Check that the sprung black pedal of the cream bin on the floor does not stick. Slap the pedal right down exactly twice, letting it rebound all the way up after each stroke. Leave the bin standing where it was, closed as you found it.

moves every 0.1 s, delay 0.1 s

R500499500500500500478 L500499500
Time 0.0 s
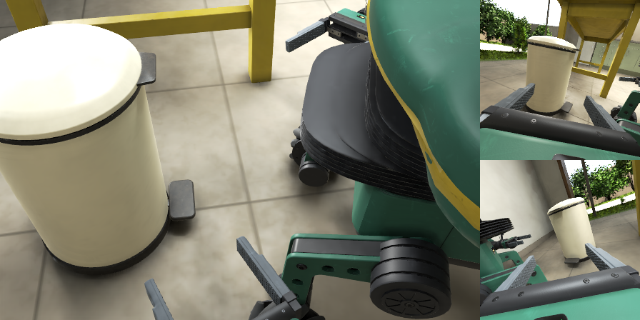C548 R533621425422507438439512579110e613543471 L489621316449511585586504551110e553547231

R493501496501499498500
R483504490501498495463
R473506482502496492500
R466509476504495489470
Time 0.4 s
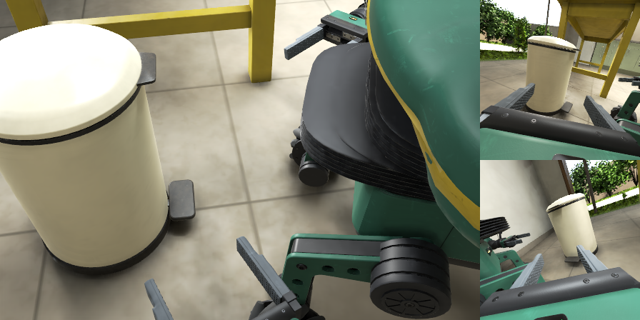C548 R526623421424513436438515577066e608543473 L489621316449511585586504551110e553547231

R462510473506495487500
R461511472507496486470
R462511472508497485500
R463511472509498485500
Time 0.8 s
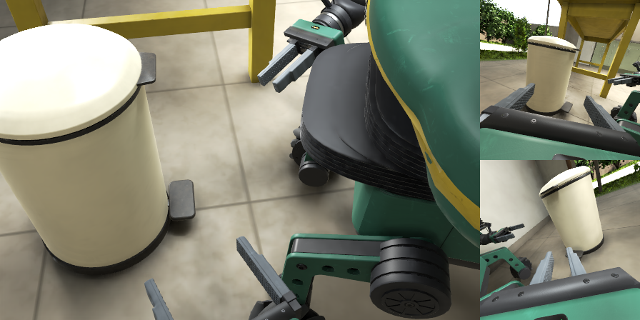C548 R510629409433533433436521574022e593541477 L489621316449511585586504551110e553547231

R473508479508499489500e483504501
R488503490e503509498
Re514509497
R501499501500501499500e515508496
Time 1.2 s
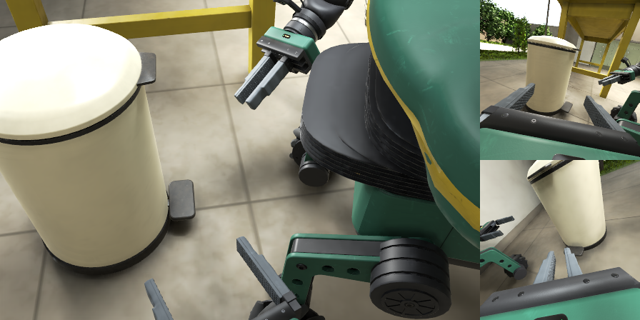C548 R503631403438544435437522575022e589543477 L489621316449511585586504551110e553547231

Re514508496
R500499500500500500478e512508496
R490503493504501497500e494506499
R476508484508502491500
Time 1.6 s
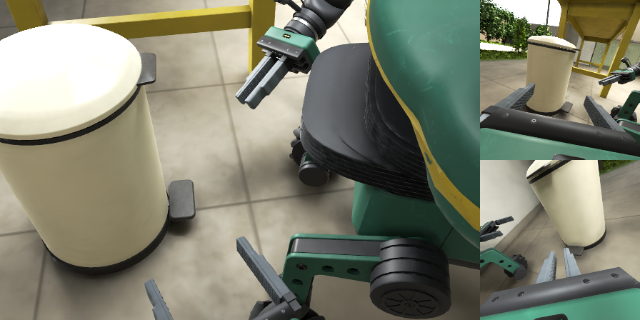C548 R502631403438545436438522576011e594547475 L489621316449511585586504551110e553547231

R470511479511504488500
R470512481512506488500
R473513483512508489500e450505494
R475514485512509490500e451507490
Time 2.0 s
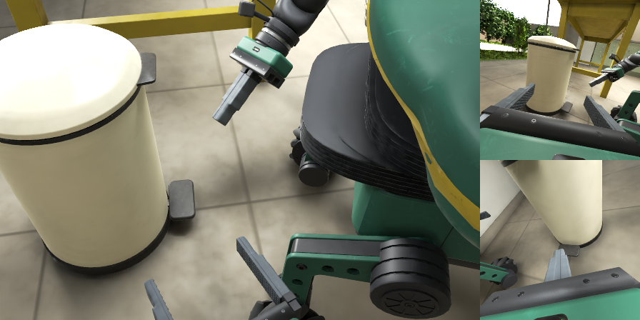C548 R488638394443566450448519584000e572549474 L489621316449511585586504551110e553547230

R476515487511510491500e456513485
R480517488511511491500
R483521488511512491500
R486525488511512490500
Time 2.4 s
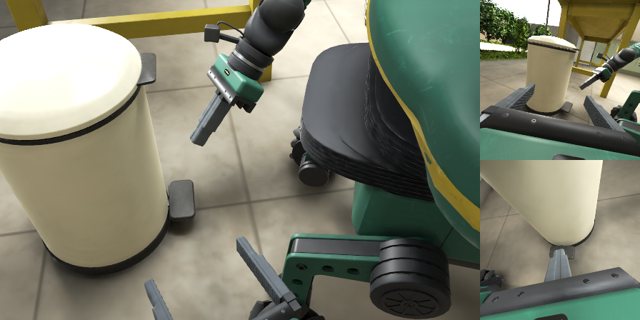C548 R480644389446578468462512592000e558553469 L489621316449511585586504551110e553547230

R489530487510511490500
R491535485510511490500
R493533486508509492500
R495526489506505494500
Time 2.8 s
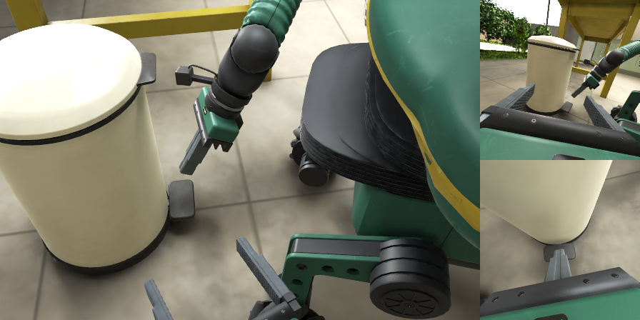C548 R475658383455589487478503598000e542563455 L489621316449511585586504551110e553547230

R496515494503503496500
hold
R500499499500500500500
hold
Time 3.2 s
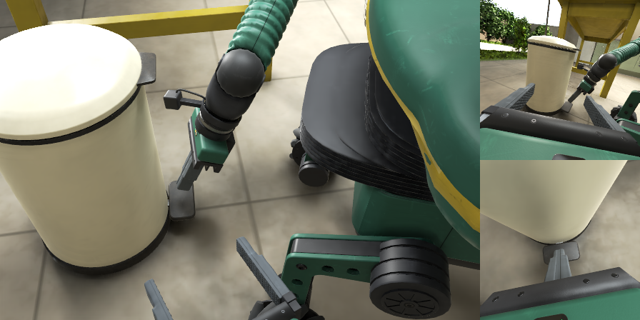C548 R474664381459591493482500598000e536567446 L489621316449511585586504551110e553546230

hold
hold
hold
R501498500
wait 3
Re493492500
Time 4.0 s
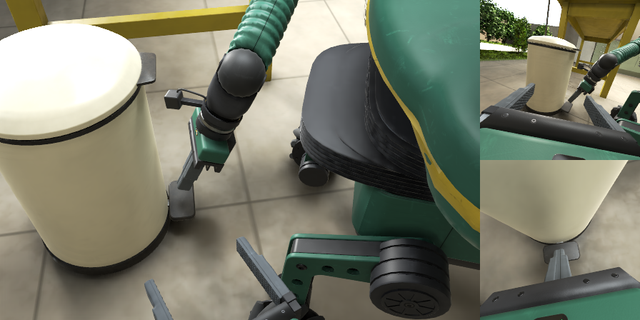C548 R474664381459591493482500598000e536567447 L489621316449511585586504551110e553547230

Re482480498
Re475472495
Re473469492
Re474470489
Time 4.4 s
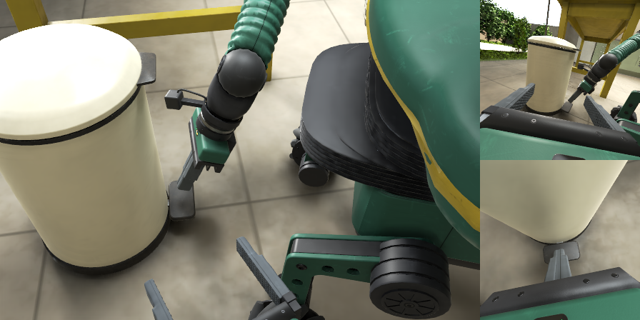C548 R474664381459591493482500598000e530560446 L489621316449511585586504551110e553546231

R498504500e481482487
R496514499e492500488
R497517499e498510490
R499512500
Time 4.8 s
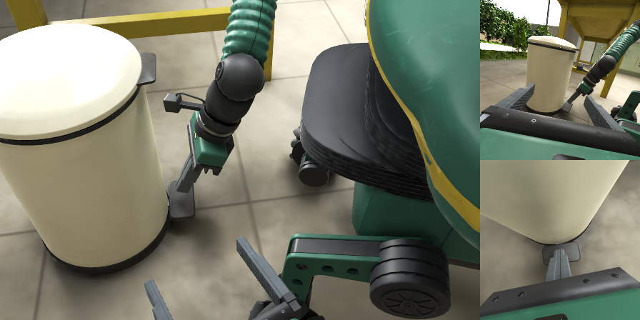C548 R473667380459591493482500598000e523554441 L489621316449511585586504551110e553546230

R500507500
R500507500
R500513500
R500522500
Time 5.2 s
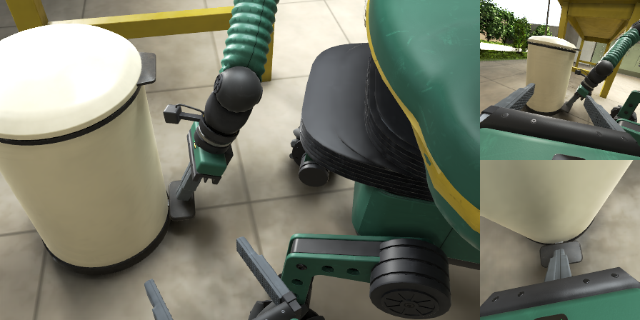C548 R473671380459591493482500598000e523557439 L489621316449511585586504551110e553546230

R500527500
R500525500e500513487
R500503500e493494494
R500472500e489474506
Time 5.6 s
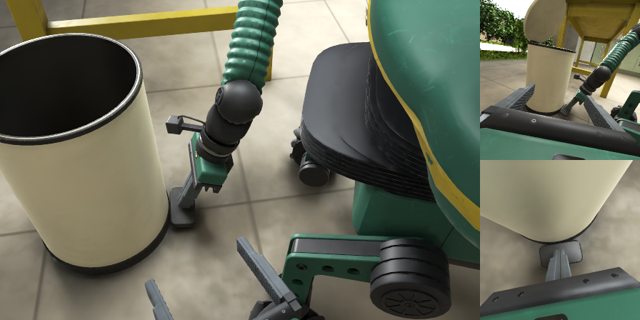C548 R472679380459591493482500598000e522560435 L489621316449511585586504551110e553547231

R499457500e491467513
R500464501e495473511
R500479500
R500490500
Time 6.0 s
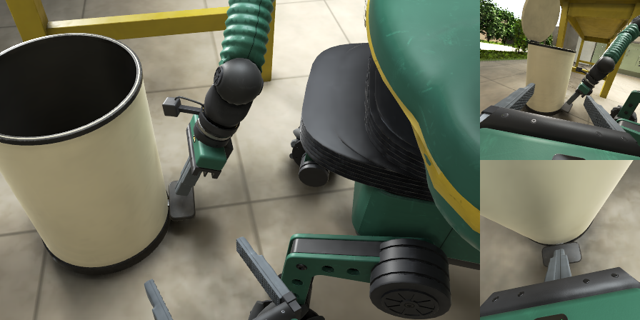C548 R473666380459591493482500598000e520550439 L488621316449511585586504551110e553547230

hold
hold
hold
hold
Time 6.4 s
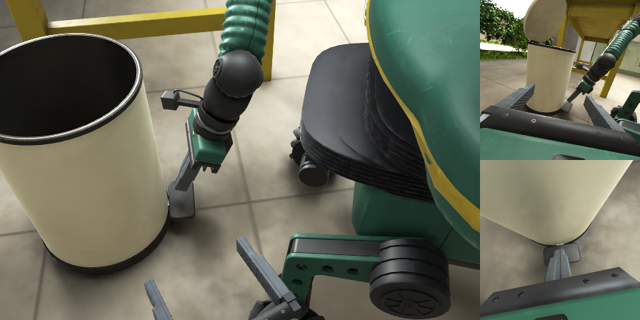C548 R473664380459591493482500598000e520549439 L489621316449511585586504551110e553546230

hold
hold
hold
hold
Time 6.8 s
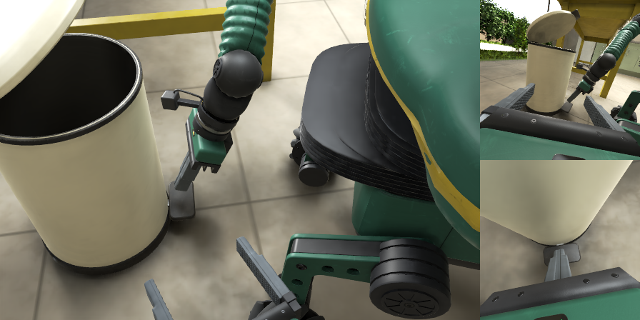C548 R473664380459591493482500598000e520549439 L489621316449511585586504551110e553546231

hold
hold
hold
R500508500
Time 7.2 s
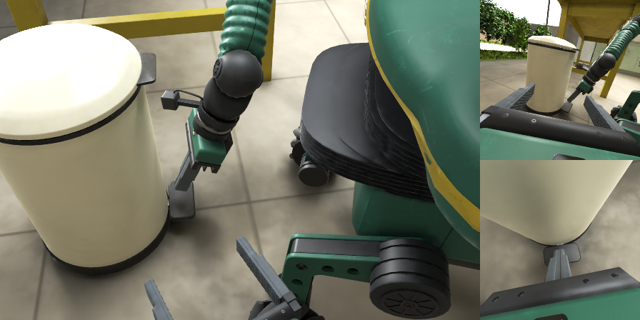C548 R473664380459591493482500598000e520549439 L489621316449511585586504551110e553546231

R500517500
R500516500
R500510500
R500507500
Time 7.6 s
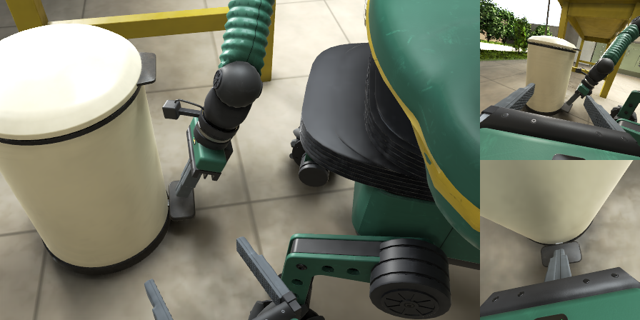C548 R473670380459591493482500598000e520553437 L489621316449511585586504551110e553546230

R500508500
R500515500
R500525501
R500527501
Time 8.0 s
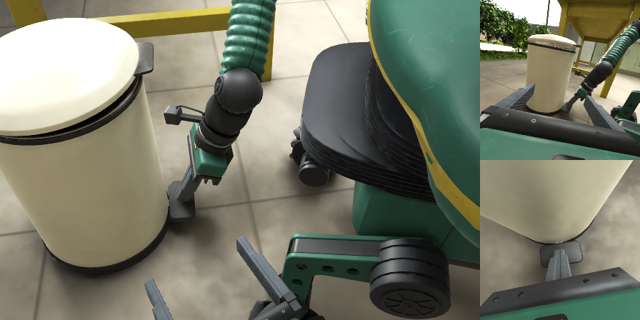C548 R473673380459591493482500598000e521557436 L489621316449511585586504551110e553547231

R500519501
R500491501
R500464500
R499458500
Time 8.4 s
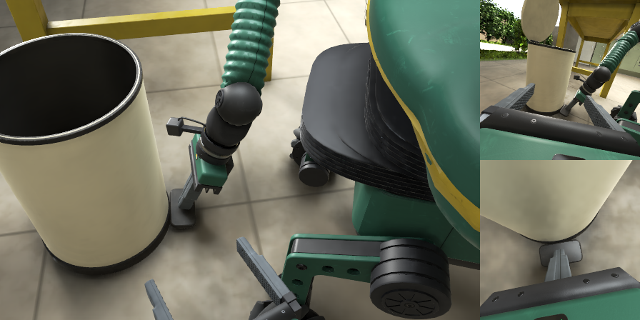C548 R473674380459591493482500598000e521554437 L489621316449511585586504551110e553547230

R500470500
R500484500
hold
R500498500
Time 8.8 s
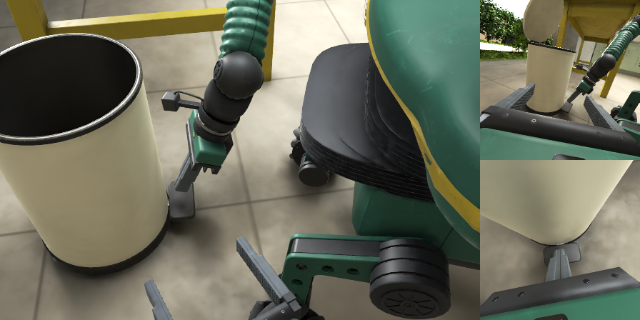C548 R473664380459591493482500598000e520549439 L489621316449511585586504551110e553547230

hold
hold
hold
hold
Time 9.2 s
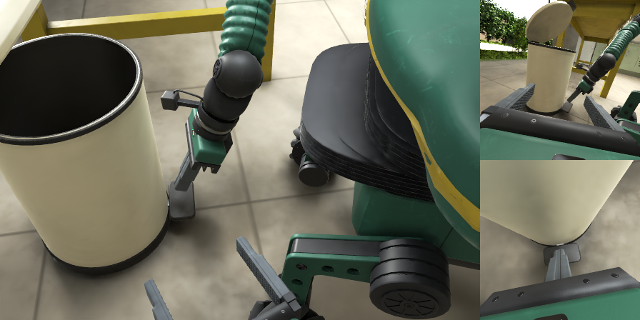C548 R472664380459591493482500598000e520549439 L489621316449511585586504551110e553546230

hold
hold
R508484502500500500522
R516469503500500500540
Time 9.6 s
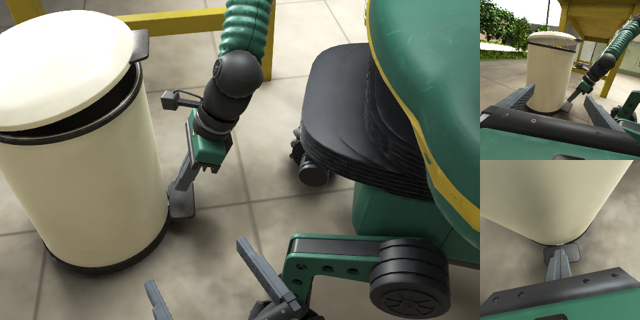C548 R473663380459591493482500598000e520547441 L489621316449511585586504551110e553546231

R524460504500500500540
R531458505500500500540
R534457506500500500540
R532459505500500500540
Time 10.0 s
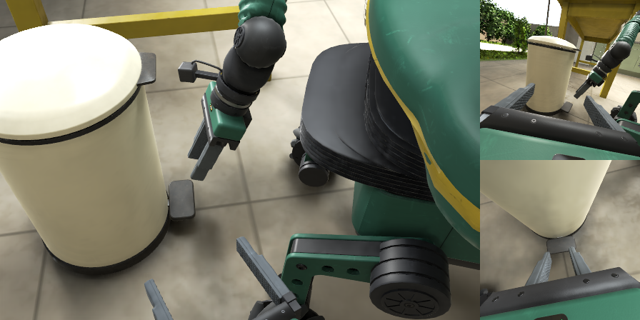C548 R484646382459591492482500598055e524536450 L489621316449511585586504551110e553547231

R526467504500500500540
R520476503500500500533
R511486502
hold
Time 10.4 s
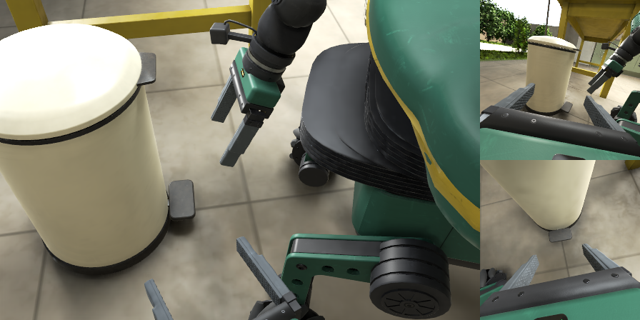C548 R494635384459591492482500598105e526530454 L489621316449511585586504551110e553547231

hold
hold
hold
hold
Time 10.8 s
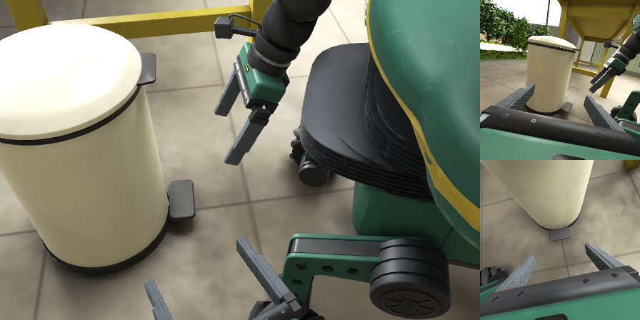C548 R495634384459591492482500598109e527529455 L489621316449511585586504551110e553547231

hold
hold
hold
hold
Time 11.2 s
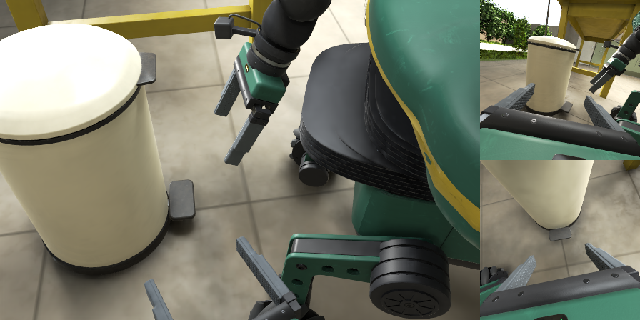C548 R495634384459591492482500598109e527529455 L489621316449511585586504551110e553547231

done
